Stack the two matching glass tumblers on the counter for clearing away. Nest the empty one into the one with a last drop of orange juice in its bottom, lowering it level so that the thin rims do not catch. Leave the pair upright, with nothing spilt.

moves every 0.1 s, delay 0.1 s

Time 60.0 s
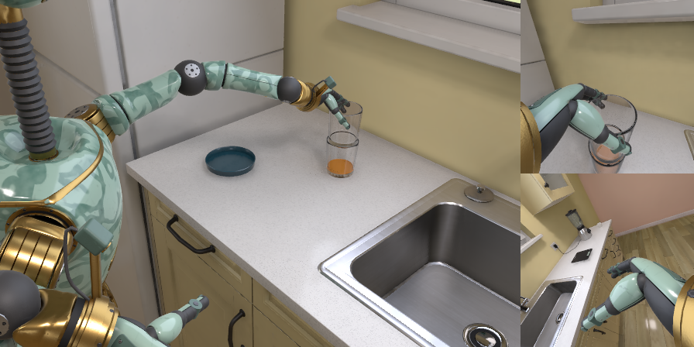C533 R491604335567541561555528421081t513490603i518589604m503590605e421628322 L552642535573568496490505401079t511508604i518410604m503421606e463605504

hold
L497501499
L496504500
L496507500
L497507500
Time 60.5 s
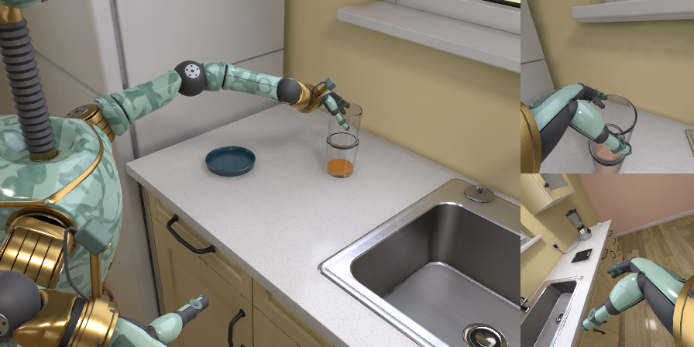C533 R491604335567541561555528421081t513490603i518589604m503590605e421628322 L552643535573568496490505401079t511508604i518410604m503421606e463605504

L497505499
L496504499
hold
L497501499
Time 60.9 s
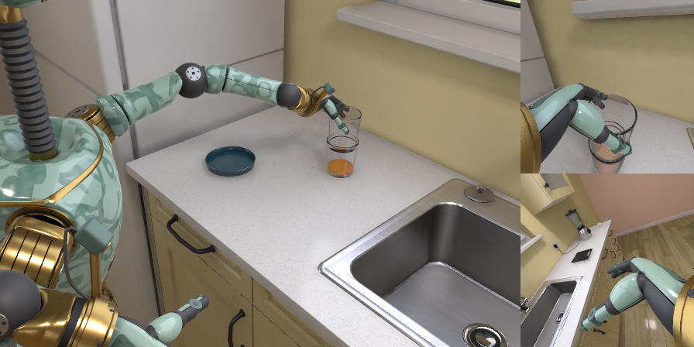C533 R491603335567541561555528421081t513490603i518589604m503590605e421628322 L552645535573568496490505401079t511508604i518410604m503421606e463606504

hold
Lt502477503m501510500
hold
hold
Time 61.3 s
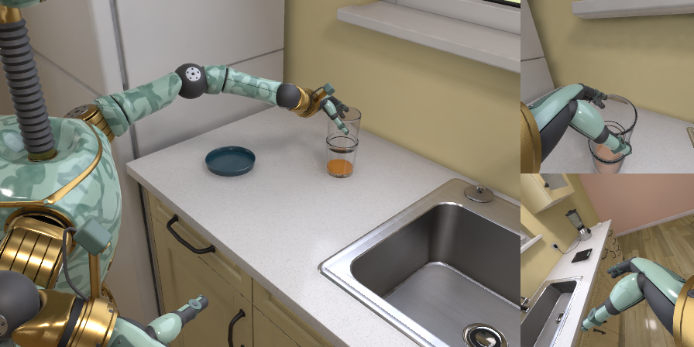C533 R491603335567541561555528421081t513490603i518589604m503590605e421628322 L552645535573568496490505401079t512508604i518410604m503421606e463606504

hold
hold
Lt498502500i500501500m500493500
Lt497514494i501493497m500486498
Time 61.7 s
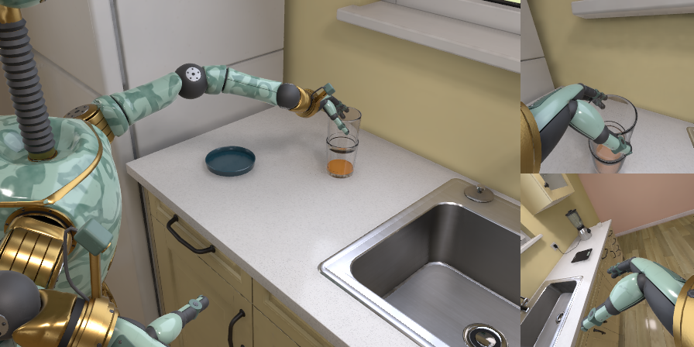C533 R491604335567541561555528421081t513490603i518589604m503590605e421628322 L552645535573568496490505401079t512508604i518411604m503422606e463606504

Lt497514494i502494497m500486498
Lt498513493i502491496m500486497
Lt499508495i501492496
Lt500503498i500496498m500494499
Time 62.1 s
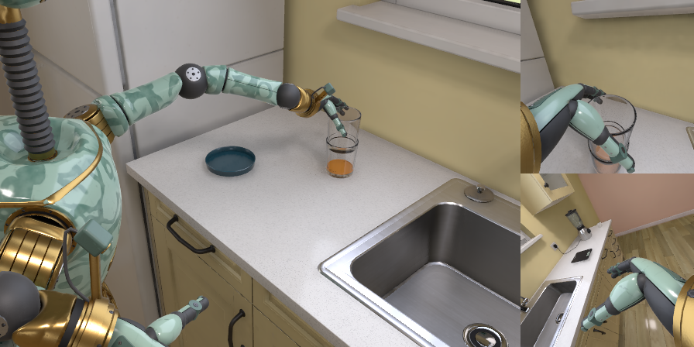C533 R491604335567541561555528421081t513490603i518589604m503590605e421628322 L552645535573568496490505401081t509523597i520402600m503405604e463606504

Lt501499501i499500500m500496500
Lt501497502
Lm501499500
hold
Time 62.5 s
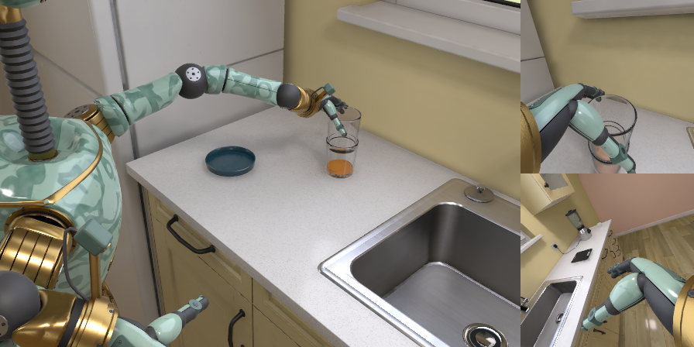C533 R491604335567541561555528421081t513490603i518589604m503590605e421628322 L552645535573568496490505401081t510523597i519401599m503400604e463606504

hold
hold
hold
L498501501
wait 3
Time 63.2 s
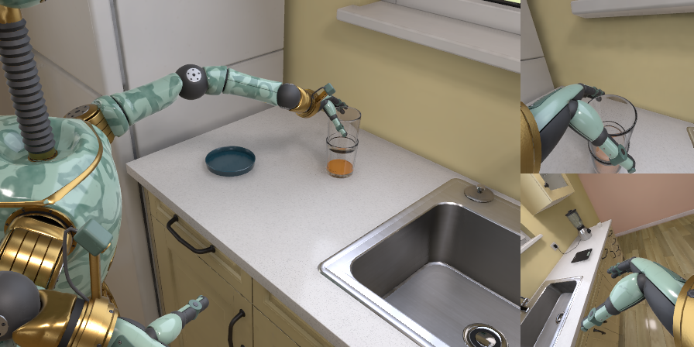C533 R491604335567541561555528421081t513490603i518589604m503590605e421628322 L552646535573568496490505401081t510522598i519401600m504400604e463607504

L494497500
L490493500
L484487500
L477481501
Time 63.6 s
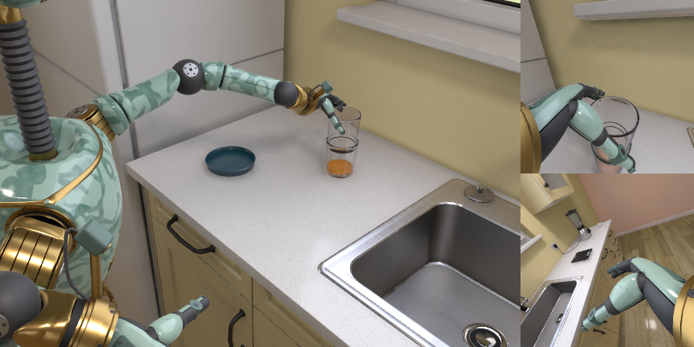C533 R491604335567541561555528421081t513490603i518589604m503590605e421628322 L550643535573568496490505401081t510522597i519401600m504400604e462605505

L472475501
L471471501
L474471501
L480475501
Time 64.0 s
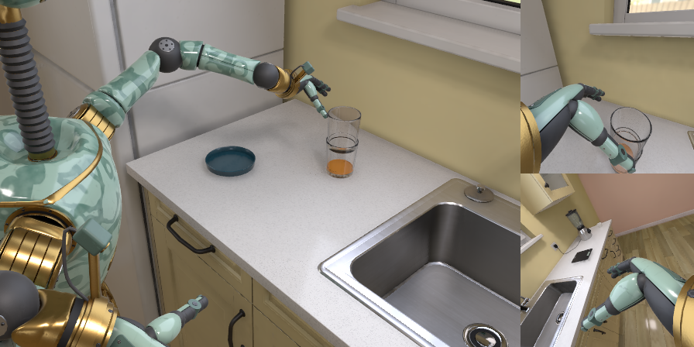C533 R491603335567541561555528421081t513490603i518589604m503590605e421628322 L539632536574568496490505401081t510522597i519401600m504400604e450595513

L487483501
L493490501
L496495500
hold
